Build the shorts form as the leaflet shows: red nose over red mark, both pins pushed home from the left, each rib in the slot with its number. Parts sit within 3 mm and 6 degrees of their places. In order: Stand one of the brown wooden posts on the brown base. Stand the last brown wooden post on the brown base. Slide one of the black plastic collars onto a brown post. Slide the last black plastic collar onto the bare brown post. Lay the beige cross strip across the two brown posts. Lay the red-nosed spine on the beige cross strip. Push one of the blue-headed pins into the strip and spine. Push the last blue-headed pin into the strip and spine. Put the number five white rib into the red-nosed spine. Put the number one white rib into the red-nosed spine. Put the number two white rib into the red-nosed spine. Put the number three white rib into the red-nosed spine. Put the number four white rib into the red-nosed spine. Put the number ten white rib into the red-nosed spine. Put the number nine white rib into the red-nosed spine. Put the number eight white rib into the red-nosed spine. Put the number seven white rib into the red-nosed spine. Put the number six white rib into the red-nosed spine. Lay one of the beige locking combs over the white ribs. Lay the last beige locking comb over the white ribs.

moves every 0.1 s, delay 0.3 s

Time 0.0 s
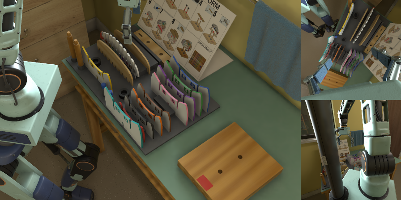C552 R480719497500600500515500599138e421613444

hold
B500499502
B502495508
B504490517
B505486526
B507482534
B509478542
B511474548
B512471553
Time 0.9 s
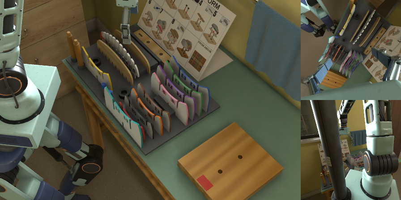C552 R478719497500600500510500599138e421613441

B513468559
B514466563
B515465566
B515464567
B515464567
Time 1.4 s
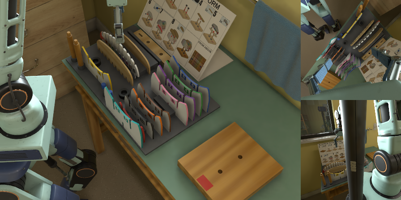C552 R469719498500600500492500600138e423613432

B515464568
B515465566
B514466564
B513468560
B512470555
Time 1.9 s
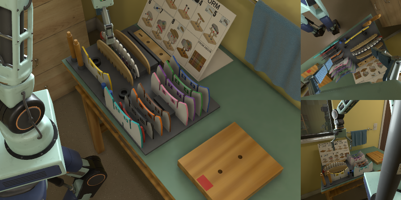C552 R456719496500600500467500594138e429613421

B511474549
B510477543
B508481536
B506485527
B504489520
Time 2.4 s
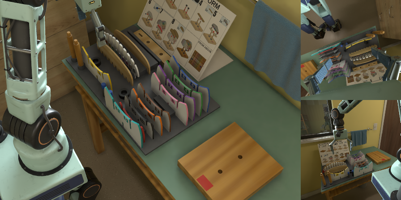C552 R446719491500600500447500585138e436613412

B502494512
hold
hold
hold
hold
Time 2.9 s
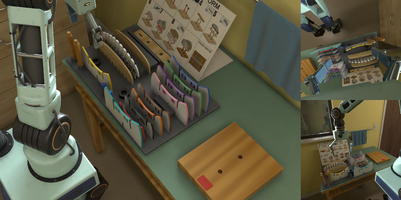C552 R442719489500600500439500579138e439613409

hold
R498502504500501500460
R495505508500502500460
R491509515500504500460
R488513521500505500460
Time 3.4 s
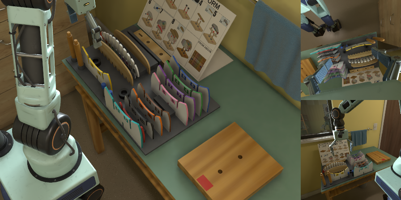C552 R442719489500600500439500579138e439613409

R484517528500507500460
R481520534500508500460
R479522536500509500460
R479523537501509500461
R480526534501508500500
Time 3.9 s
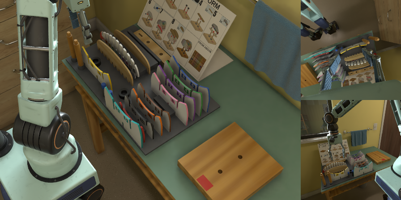C552 R435726500500600499447500585077e441617419

R483528529501507500500
R489529520501505500500
R494526511501503500500
R498520505
R499513502
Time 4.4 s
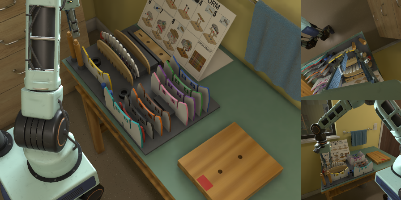C552 R424740518500600498461501592031e438630440

R500506500
R500502499501500500500
hold
hold
R500504501
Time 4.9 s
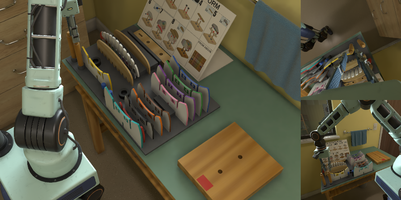C552 R423748520500600499462501593031e437634445

R500510501
R500518500
R500522500
R500523500
R500522500
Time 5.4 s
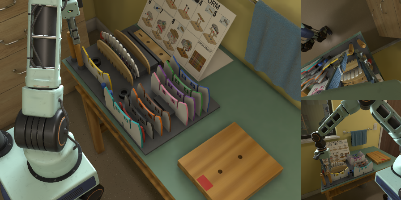C552 R423751520500600500462500593031e437635446

R500518500
R500513500
R500506500
hold
hold
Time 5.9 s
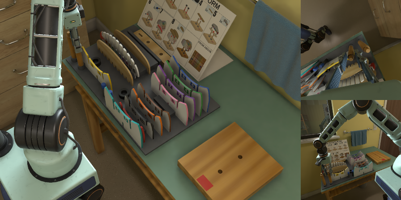C552 R423762520500600500462500593031e437640451

R500500500500500500469
hold
hold
hold
hold
hold
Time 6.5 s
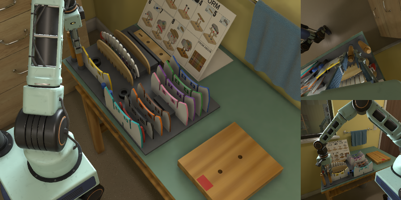C552 R423763520500600500462500593021e437641451

hold
hold
R500495500
R500490500
R500483500
R500477500
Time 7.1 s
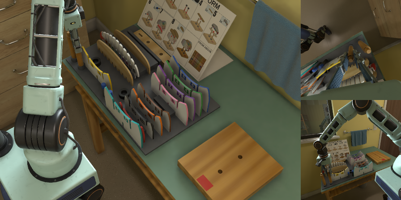C552 R423763520500600500462500593020e437641451

R500467500
R501459500
R502452499
R505448496
R511451491
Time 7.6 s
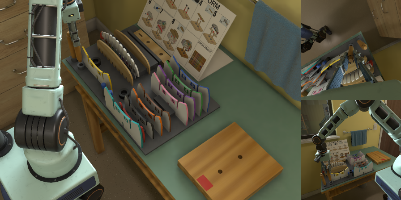C552 R423752520500600500462500593020e437636447

R519455486
R529467478
R537477472
R541489469
R543498468
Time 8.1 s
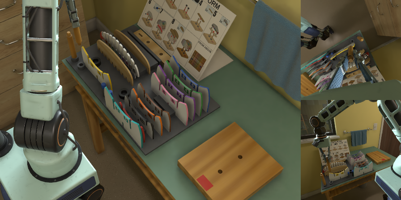C552 R428726516500600500462500593020e438625434

R543504467
R543505467
R543506467
R543506467
R543506468
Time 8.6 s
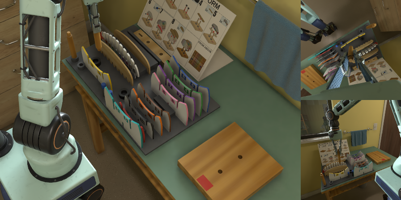C552 R450721500499600500462500593020e443617419

R542506468
R542506467
R543506467
R543505468500500500500
R543506467
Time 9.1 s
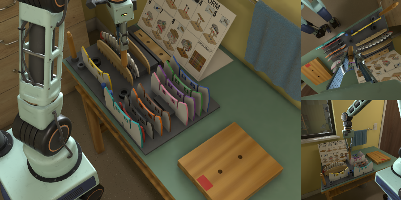C552 R474724483499600500462500593020e446614410

R542506468
R543506467
R542506468
R542506468
R543506467
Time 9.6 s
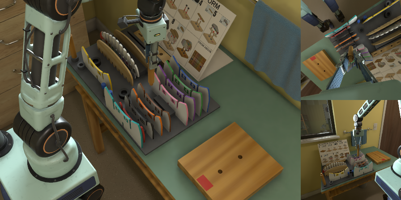C552 R498728465499600500462499592020e452614405

R543506467
R543506467e523507494
R542506468
R542506468
R543506468
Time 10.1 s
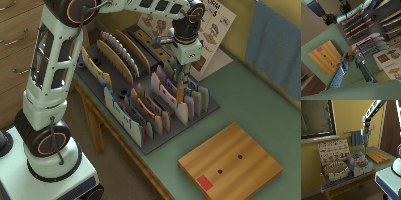C552 R522731448499600500462499592020e461617404

R543506467
R542506468
R542507468
R541510468
R537519472
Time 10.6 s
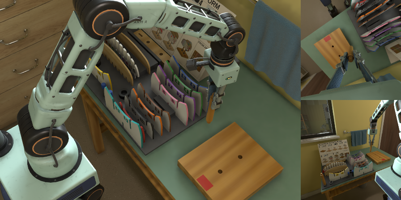C552 R546734431498600501462499593020e475623401

R530527478
R520531485499500499500
R511531491
R504524497
R501515499
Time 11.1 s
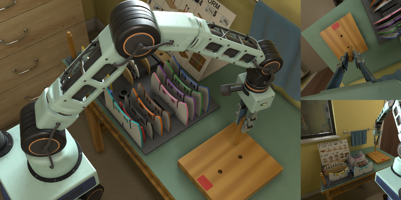C552 R567743416498600501462499593020e491634397

R500507500
hold
hold
hold
R500504500
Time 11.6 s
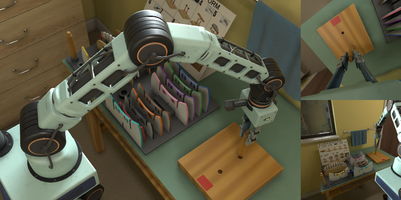C552 R570754413499600500462500593020e497639398

R501508500500500499500
R501510501
R500510501
R500510500
R500510500
R500506500
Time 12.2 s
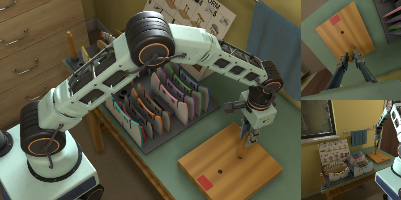C552 R570757414500600500462500593020e497640398

hold
R500500500
hold
R500500500500500500516
hold
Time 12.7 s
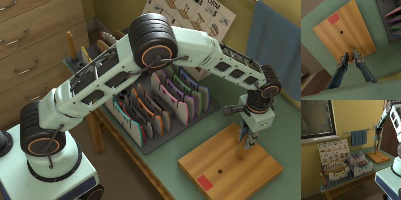C552 R570761414500600500462500593020e499642398

hold
hold
R500499500
R500495500
R500491500
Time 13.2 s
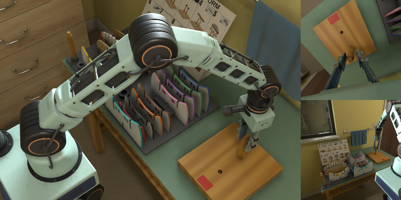C552 R570761414500600500462500593036e499642398

R499488500
R499485501
R498478502
R496470504
R488464509
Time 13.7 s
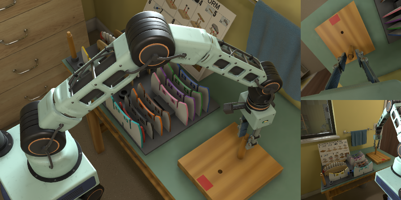C552 R570756414500600500462500593036e497640398

R480462516
R470469524
R464479529500500501506
R460489532
R458495533
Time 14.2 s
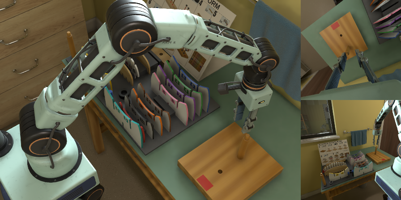C552 R563739419501600500462500593036e488631398

R458498533
R458499534
R458499533
R458499533
R458499533
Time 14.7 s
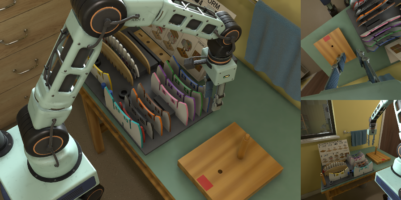C552 R540734436500600500462500593042e473621402

R458499534
R458499534
R458499533
R458500533
R457499534
